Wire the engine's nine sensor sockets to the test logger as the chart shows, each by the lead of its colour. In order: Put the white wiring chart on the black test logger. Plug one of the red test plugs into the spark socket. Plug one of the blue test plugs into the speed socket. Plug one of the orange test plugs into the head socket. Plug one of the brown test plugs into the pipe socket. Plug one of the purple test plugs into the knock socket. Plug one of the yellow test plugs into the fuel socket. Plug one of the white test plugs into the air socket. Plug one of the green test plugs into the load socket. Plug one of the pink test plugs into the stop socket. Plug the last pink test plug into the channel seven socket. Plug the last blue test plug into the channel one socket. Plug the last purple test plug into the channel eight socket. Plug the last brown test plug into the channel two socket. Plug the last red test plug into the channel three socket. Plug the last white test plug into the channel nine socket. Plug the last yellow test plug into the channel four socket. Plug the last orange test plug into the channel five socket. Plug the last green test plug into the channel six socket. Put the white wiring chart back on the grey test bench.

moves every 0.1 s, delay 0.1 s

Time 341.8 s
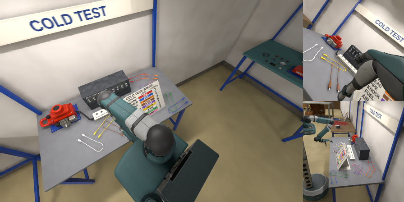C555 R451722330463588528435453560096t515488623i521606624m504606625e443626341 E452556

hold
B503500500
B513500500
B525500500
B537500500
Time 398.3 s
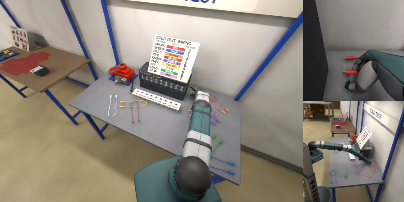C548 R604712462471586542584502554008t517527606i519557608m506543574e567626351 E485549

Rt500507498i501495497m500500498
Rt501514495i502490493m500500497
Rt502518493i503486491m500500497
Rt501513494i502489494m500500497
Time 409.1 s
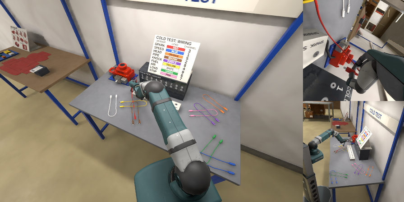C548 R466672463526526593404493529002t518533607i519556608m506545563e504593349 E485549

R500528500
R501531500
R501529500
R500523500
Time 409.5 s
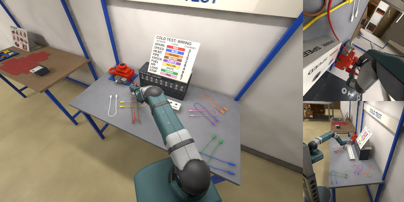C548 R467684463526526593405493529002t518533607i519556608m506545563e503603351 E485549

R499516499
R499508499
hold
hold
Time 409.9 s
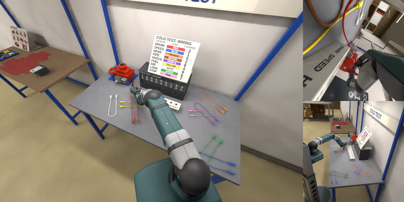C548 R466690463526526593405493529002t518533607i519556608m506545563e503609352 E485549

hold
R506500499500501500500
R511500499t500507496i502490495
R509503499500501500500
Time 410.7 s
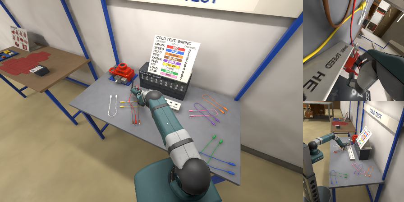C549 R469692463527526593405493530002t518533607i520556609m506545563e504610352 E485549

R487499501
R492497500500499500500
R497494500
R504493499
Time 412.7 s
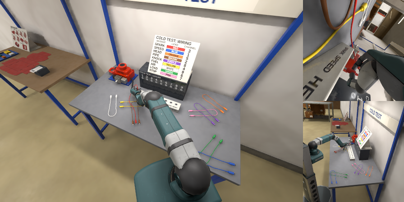C548 R467693463527526593404496529002t517533607i519556609m506545563e503612352 E485549

Rt503516491i503482488
Rt503516490
R500502500i503482487
R500500500
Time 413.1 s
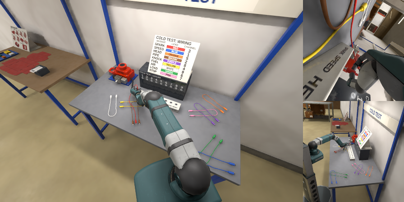C548 R467693463527526593404496529002t517533607i519556609m506545563e503612352 E485549

R500498500
R500496500
R500494501t502515491i503483488
R500494501t501510494i502487492m500500499
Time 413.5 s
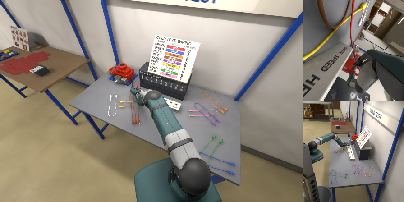C548 R467692463527526593404496529002t518533607i519555609m506545563e503610352 E485549

Rt501507496i502490494
hold
hold
Rm500500501
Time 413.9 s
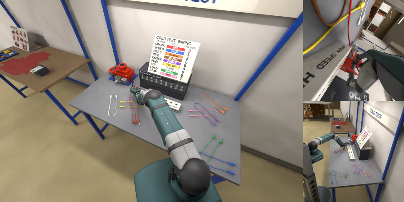C548 R467691463527526593404496529002t518533608i524555609m506545562e503609352 E485549

hold
R501500499500500498500
R502500497499499497500
R502501497499500497500
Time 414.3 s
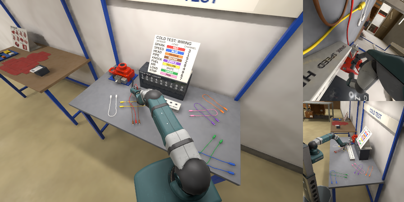C548 R467691463527526593404498528002t518533608i524555609m506545563e503609352 E485549

R501503499
R500505500
R500505500
R500505500t503508495i497490493
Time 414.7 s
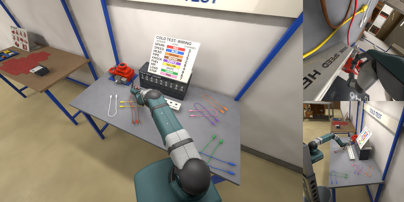C549 R467692462527526593404500528002t518533608i524555609m506545563e503609352 E485549

R500504500
Rt503509494i496488492
R500503500t504511493i495487492
Rt505513491i496486490
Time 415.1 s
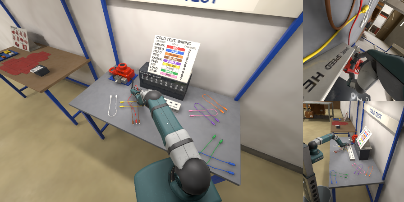C548 R467693462527526593404500528002t517533607i524555609m506545563e503610352 E485549

Rt505514491i500484489
R500502500500500500500t505516490i503483488
Rt504517490i503482487
hold
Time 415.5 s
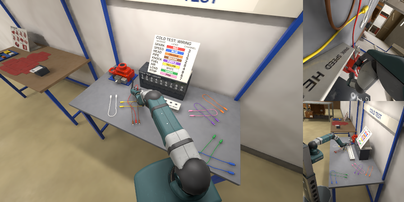C548 R467693462527526593404500528002t518533607i519555609m506545563e503610352 E485549

Rt504517490
hold
hold
R500500500
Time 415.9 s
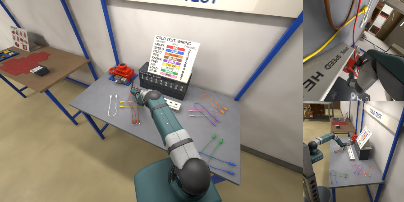C548 R467693462527526593404500528002t518533607i519555609m506545563e503610352 E485549

R500498501
R500497502503500500500
R500497503505500501500t501515491i503484489
R500498504506500501500t498512493i502486492m500500499
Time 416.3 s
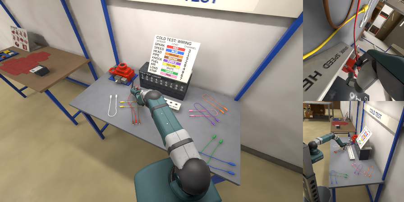C548 R467692463527524593404499528002t521533607i519555609m506545563e503610352 E485549

R500500505506500501500t498509495i502489494
R501501503504500501500
hold
R500501499501500500500m500500501
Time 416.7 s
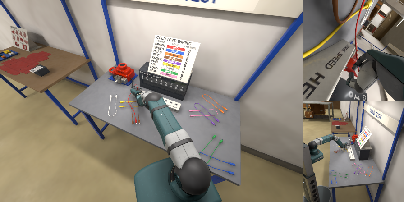C549 R467692464527518595404496528002t519533607i519555610m506545562e503614352 E485549

R500503499
R500504500
R500503500
R500504500
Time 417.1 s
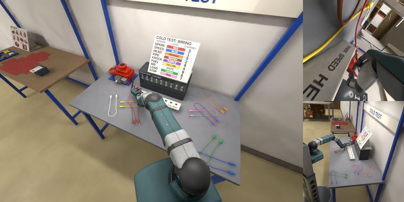C548 R467692464527517595404496528002t519533607i518555610m506545563e503615352 E485549

R500504500t500511494i503487492
R500504500t501512493i503486491
Rt501514492i503484489
Rt502516491i504483488
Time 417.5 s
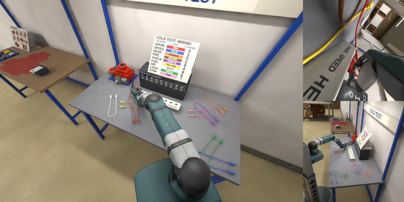C548 R467693464527517595404495528002t518533607i518555610m506545563e503616352 E485549

Rt502517490i504481487
Rt502518489i504481486
hold
R501500500
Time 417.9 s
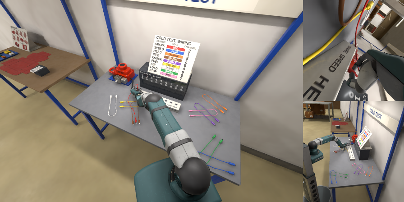C548 R467693464527517595404495528002t517533607i518555610m506545563e503616352 E485549

R501497500
R500492501497500499500
R500488500495500498500t502514492i504484489m500500499
R500488500495500498500t501511494i503486492
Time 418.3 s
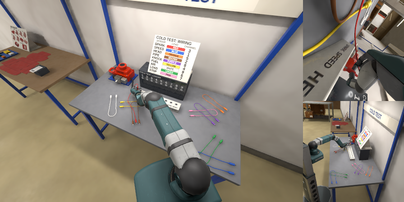C549 R467691464527520594404497528002t518533607i518555610m506545563e503613352 E485549

R500491500495500498500t501509495i503489493
hold
hold
Rm500500501
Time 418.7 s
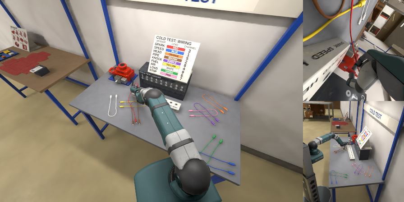C548 R467688464527524593404501528002t518533607i518555610m506545562e503607352 E485549

hold
R500499500
hold
R500496499
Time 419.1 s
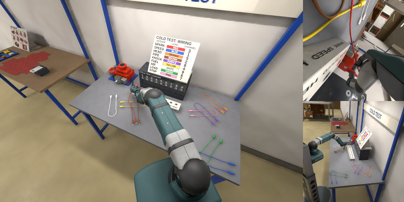C548 R467688464527524593404501528002t518533607i518555610m506545563e503607352 E485549

R499489496
R500480491498500501500
R505474485495501505500
R513474479492504509500t500510495i502488493
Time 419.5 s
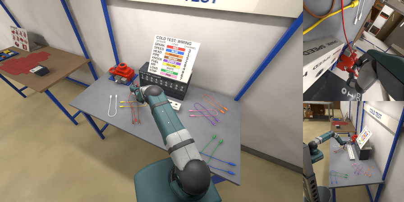C549 R467682461527526593404500528002t518533607i518555610m506545563e503601351 E485549

R523478474488507514500t501512493i503486491
R530483471485509516500t501513492i502485490
R532487471484510517500t501515491i501483488
R531490472484511517500t502517490i503482487
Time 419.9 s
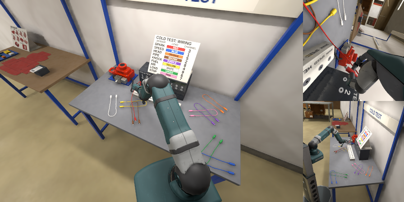C548 R477674449528548583409487538002t518533607i519555610m506545563e507582346 E485549

R531492472484512517500t502518489i504481486
R531493471485513517500
R530494470485514517500
R530496470485515517500
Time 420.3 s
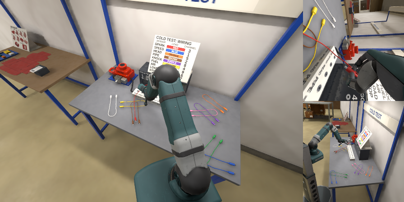C548 R489671436526571565422476558002t518533607i518555610m506545563e513567340 E485549

R529498470486515517500
R528500470486516517500
R527503470486517516500
R527506470487517516500
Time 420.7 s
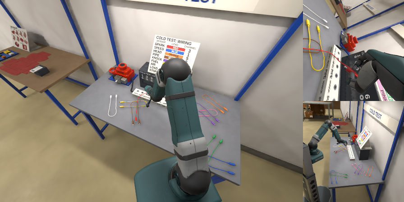C548 R500671422518588544444472578002t518533607i518555609m506545563e519557334 E485549

R526511469488518516500
R525516469488518515500
R524521470488518514500
R523526470489518514500t501517490i504482488
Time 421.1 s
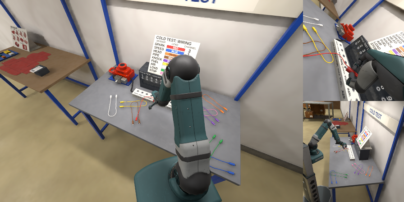C548 R508676410507596527469477592002t518533607i518555610m506545563e524553331 E485549

R521531470490518513500t500513492i503485490m500500499
R521537470491518513500t500509495i502489494
R520542470491519513500
R517544473492517511500i502489493
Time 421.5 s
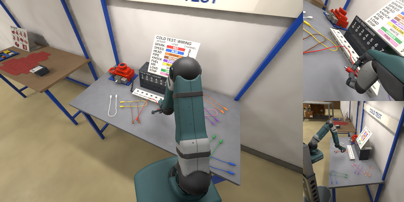C548 R518692395490599511503489599002t518533607i519555610m506545562e528557335 E485549

R512541482494511507500
R507536490497506503500
R504527496
R502517499
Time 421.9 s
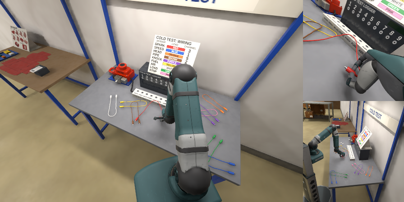C549 R521708387482598506518498598002t518533607i518555610m506545562e530569345 E485549

hold
R500501500
hold
hold
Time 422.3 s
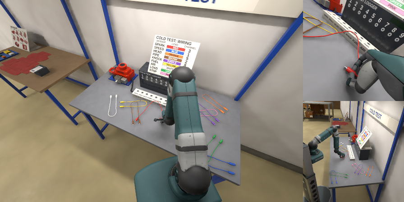C548 R522711387482598506518497598002t518533607i518555610m506545562e530573347 E485549

hold
Rt500508495i502490494m500500501
Rt500504498i501495498
Rt500499500i500501500m500500499
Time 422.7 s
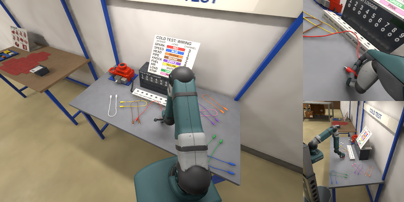C548 R522711387482598506518497598002t518533607i518555610m506545562e530573347 E485549

Rt500497501i500503500m500500499
Rt500495500i499504499
Rt499493498i499512498m500499504
Rt499493499i499510498m500498507
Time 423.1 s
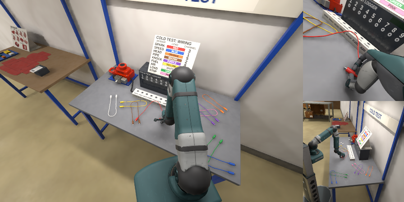C548 R522711387482598506518497598008t518529608i518559609m506545562e530573347 E485549

Rt499498499i499506499m500498508
Rt500502500m500499507
Ri500499500m500501506
Rm500501504
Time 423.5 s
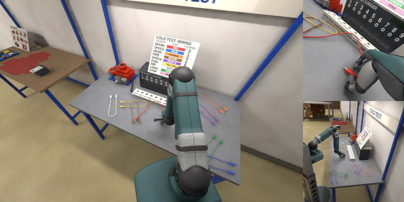C548 R522711387482598506518497598014t517526607i517567608m506543571e530573347 E485549

R500493500
R500484500t500501500m500500501
R504481499500504502500
R509484497500509505500
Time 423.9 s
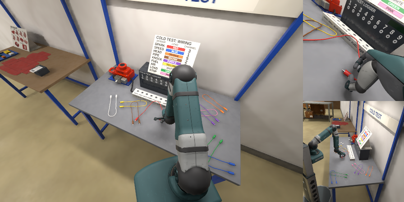C548 R522707387482598506518497598012t518528607i517566608m506543574e530570345 E485549

R513487497501513508500
R516489496501516510500
R514492496501514508500
R510495497501509506500
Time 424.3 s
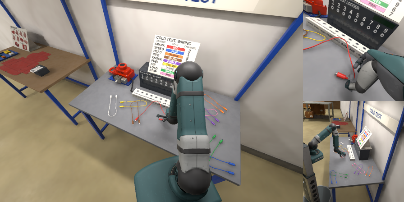C548 R527701386471595512538500593012t518528607i517566608m506543574e534565342 E485549

R505498498500505503500
hold
hold
R493506501500498500500
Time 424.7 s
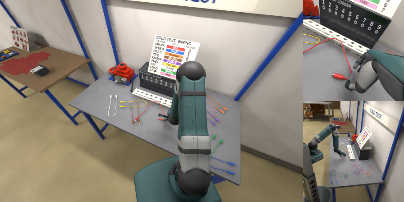C548 R528700385468594514544501590012t518528607i517566608m506543574e535564342 E485549

R486513502500496500500
R483518502500495500500
R483521501500496500500
R489521500500497500500
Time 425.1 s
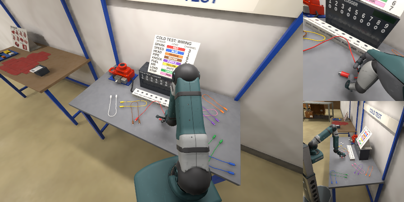C548 R523706386468594512539501592012t518528607i517566608m506543574e533569345 E485549

R495518501
R498511500
hold
R500501499
